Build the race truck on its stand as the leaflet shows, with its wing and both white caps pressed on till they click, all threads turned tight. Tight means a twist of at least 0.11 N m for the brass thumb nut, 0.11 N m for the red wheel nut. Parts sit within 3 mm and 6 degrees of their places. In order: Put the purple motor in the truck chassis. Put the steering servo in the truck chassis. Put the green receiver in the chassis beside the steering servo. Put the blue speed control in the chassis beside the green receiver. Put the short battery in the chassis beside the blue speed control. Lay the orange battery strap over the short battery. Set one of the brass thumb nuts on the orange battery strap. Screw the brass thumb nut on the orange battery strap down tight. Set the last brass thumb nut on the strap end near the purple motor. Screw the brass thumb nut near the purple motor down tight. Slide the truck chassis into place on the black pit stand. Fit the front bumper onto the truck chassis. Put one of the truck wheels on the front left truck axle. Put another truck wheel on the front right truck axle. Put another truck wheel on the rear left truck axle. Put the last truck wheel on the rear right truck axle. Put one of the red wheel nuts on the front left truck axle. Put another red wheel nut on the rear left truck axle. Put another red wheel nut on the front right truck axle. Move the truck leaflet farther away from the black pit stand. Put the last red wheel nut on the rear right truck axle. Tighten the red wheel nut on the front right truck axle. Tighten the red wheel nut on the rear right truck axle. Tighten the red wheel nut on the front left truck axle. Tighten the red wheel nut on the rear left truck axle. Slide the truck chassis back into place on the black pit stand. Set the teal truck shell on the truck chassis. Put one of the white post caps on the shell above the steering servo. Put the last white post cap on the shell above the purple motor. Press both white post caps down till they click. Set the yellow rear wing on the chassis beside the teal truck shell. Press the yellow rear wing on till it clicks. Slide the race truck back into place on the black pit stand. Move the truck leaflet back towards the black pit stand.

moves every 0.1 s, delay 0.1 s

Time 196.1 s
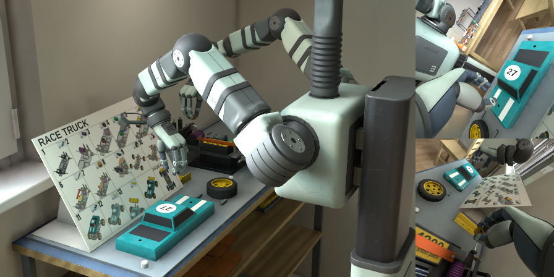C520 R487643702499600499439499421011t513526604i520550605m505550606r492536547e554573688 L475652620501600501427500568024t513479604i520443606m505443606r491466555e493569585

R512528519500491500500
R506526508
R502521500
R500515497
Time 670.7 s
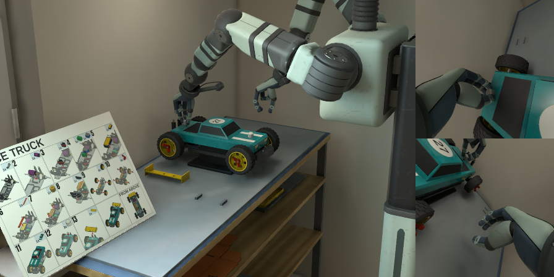C520 R545652744500600499413500549024t512521604i520557605m505558605r491534555e588536739 L481655726500600498550499413009t513472604i520449605m505450605r492464547e516566650

L500503497
hold
L500501498
hold
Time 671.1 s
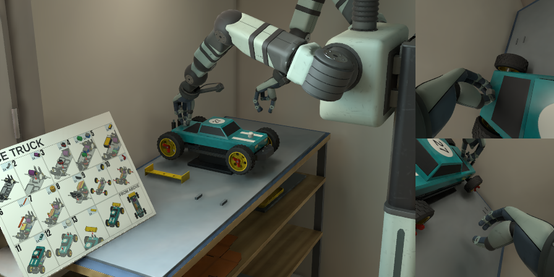C520 R545652744500600499413500549024t512521604i520557605m505558605r491534555e588536739 L481656726500600498550499413009t513471604i520449605m505450605r492464547e515567650

hold
Lt500494498i499505498
Lt500498500i500502500m500501500
Lt500501500i500499500m500499500
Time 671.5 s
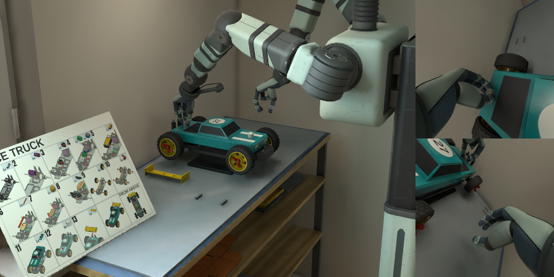C520 R545652744500600499413500549024t512521604i520557605m505558605r491534555e588536739 L481656726500600498550499413009t513472604i520449605m505450605r492464547e515567650

L501499498
Lt500501500i500499500m500499500
Li500499500m500499500
Lt500503500i500497500m500497500
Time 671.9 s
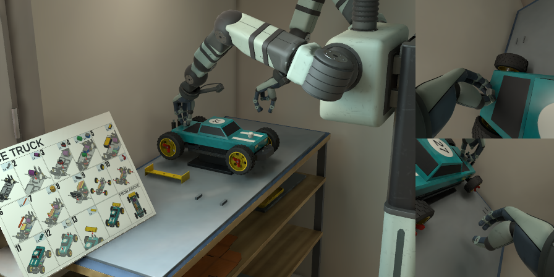C520 R545652744500600499413500549024t512521604i520557605m505558605r491534555e588536739 L481656726500600498550499413013t513473605i520447605m505449606r492464547e515567650

Lt500504500i500495500m500493500r500501502
L501499498501500500500t500504500m500495500r500501504
Li500499500r500500505
Lr500501505
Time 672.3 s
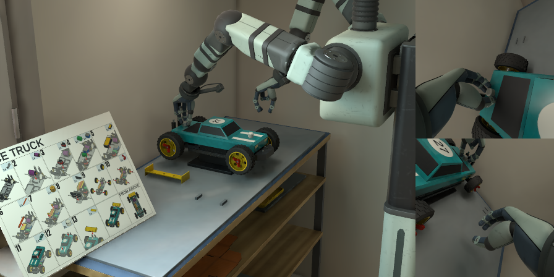C520 R545652744500600499413500549024t512521604i520557605m505558605r491534555e588536739 L481656725500600499550499413022t513477605i520443605m505443606r492465550e515566649

Lr500501504
Lr500501503
L500496499
L500492499
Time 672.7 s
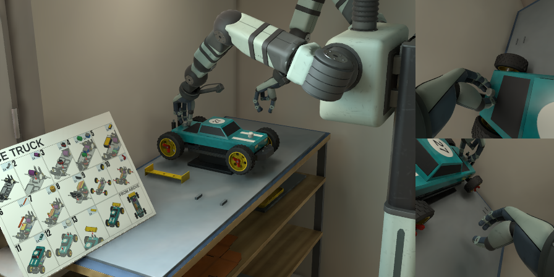C520 R545652744500600499413500549024t512521604i520557605m505558605r491534555e588536739 L481656725500600499550499413022t513478605i520443605m505443606r492466555e515566649

L501484498
L501477498
L501473498
L501474499
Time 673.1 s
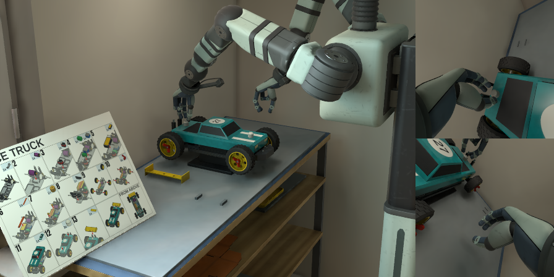C520 R545652744500600499413500549024t512521604i520557605m505558605r491534555e588536739 L481649726500600499550500413022t513478605i520443605m505443606r492466555e516561648

L501484499
hold
hold
L500499499
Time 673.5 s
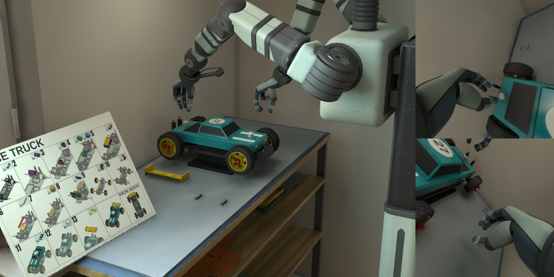C520 R545652744500600499413500549024t512521604i520557605m505558605r491534555e588536739 L481643726500600499550499413022t513478605i520443605m505443606r492466555e517558647

hold
Lt512495500i501491501m501496501r500500501
L501499498t533480493i502471498m501479504r500501513
Lt541464480i502450487m500452497r497479540
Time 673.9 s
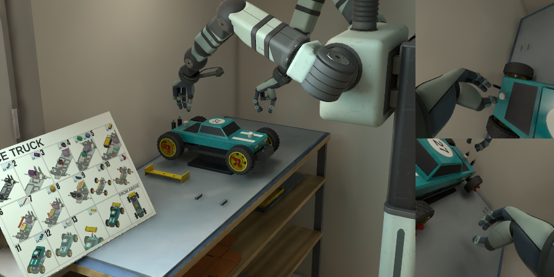C520 R545652744500600499413500549024t512521604i520557605m505558605r491534555e588536739 L481643726500600499550499413023t516477605i520441606m505442606r492466555e517558647

Lt529453468i501452479m498442484r494436539
Lt501452463i500470482m498453477r494418514
Lt489468475r497434485
Lt491488491i500494495m500494495r500477488
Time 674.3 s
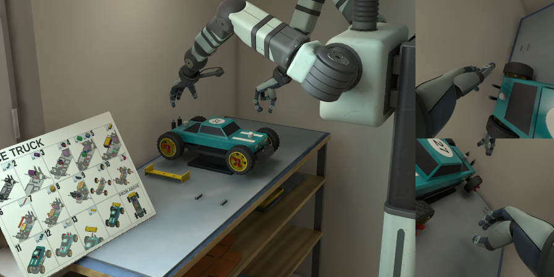C520 R545652744500600499413500549024t512521604i520557605m505558605r491534555e588536739 L481643726500600499550499413028t556421569i522385587m504376591r486396597e517558647

Lt500502502i497506505m499505504r500495495
Lt498512509i492531520m499539518r501518511
Lt490523510i493558522m500576503r503559508
Lt479532505i496561512m502577471r505578479
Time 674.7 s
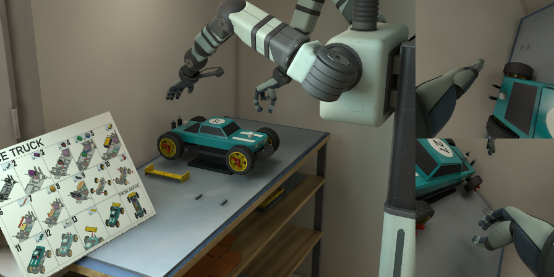C520 R545652744500600499413500549024t512521604i520557605m505558605r491534555e588536739 L481643726500600499550499413009t548422571i516401600m503399603r486396595e517558647

Lt474536495i500546500m502547461r505557457
Lt480525493i500522497
Lt488515497
Lm500501495r500500495
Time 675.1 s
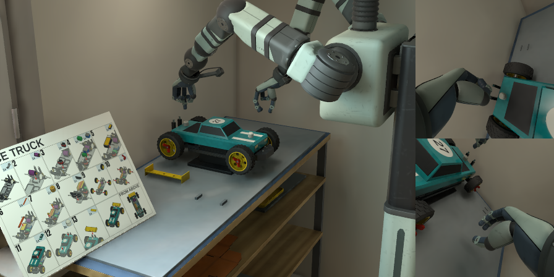C520 R545652744500600499413500549024t512521604i520557605m505558605r491534555e588536739 L481643726500600499550499413000t521459569i514456606m505463568r492466558e517558647

Rt501500500 Lt499502499m500500496
Rt513504500i501509501m500504502r500500501 Lt499501498i500503499m500500497
Rt534520493i502530498m500519504r500499513
Rt541537481i502547488m500546498r498521540 Lm500500499
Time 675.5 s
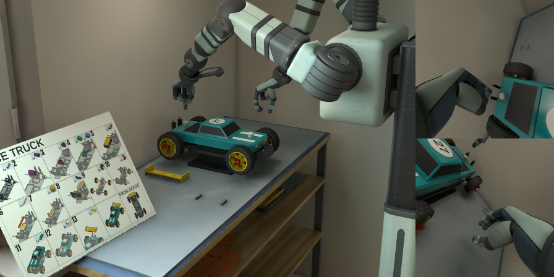C520 R545652744500600499413500549026t521524605i520563606m505561606r491534556e588536739 L481643726500600499550499413000t518462568i514459605m505464563r492466556e517558647

Rt529548468i501549477m499557485r495564539
Rt501549463i500529483m498548477r494582514
Ri500513490r496562489
Rt492513489i500505495m499507494
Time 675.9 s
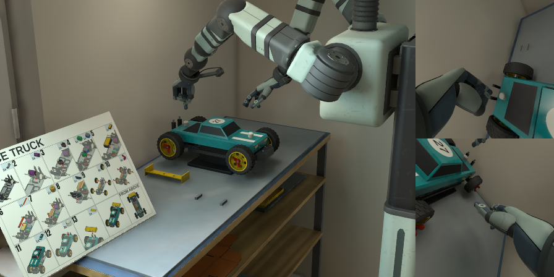C520 R545652744500600499413500549028t556578568i522615587m504623592r486604597e588536739 L481643726500600499550499413000t518462567i514460605m505464563r492466556e517558647

Rt497500501i497494505m500493506r500508493
Rt498488508i492470520m499460518r501486509
Rt491477511i493441522m500424502r503441511
Rt481467506i496438512m502424469r506420482
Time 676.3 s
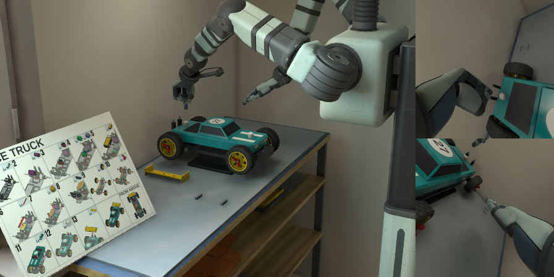C520 R545652744500600499413500549008t547579570i516599599m503599604r486607594e588536739 L481643726500600499550499413000t518462567i514460605m505464563r492466556e517558647

Rt474464497i500453500m502455461r505440460
Rr503476461
Rt489487495i500491498m500498492
Rt495494499m500499495r500500493
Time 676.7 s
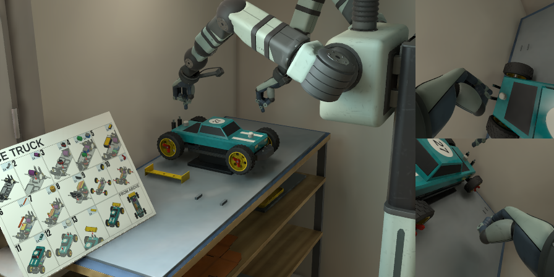C520 R545652744500600499413500549000t522541570i515542605m505537567r491534560e588536739 L481643726500600499550499413000t518462567i514460605m505464563r492466556e517558647

R500499498500499500500t497499499m500500496
R498497491499496501500t499499499 L500500498502504500500
R495494483498492502500t499499499 L500500498503509500500
R493492475496487503500 L500500497505514501500
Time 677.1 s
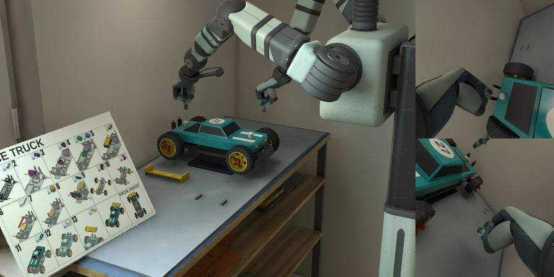C520 R544651742499600498411500546000t518538568i514541605m505537563r491534555e590536739 L481644726500600501546501411000t518462567i514460605m505464563r492466556e516559646

R492492472495484504500 L499500497507517501500
R492493472494483504500 L500501497507518501500
R492494475495483504500 L500501498507518501500
R493496478495482504500 L500500498507518501500
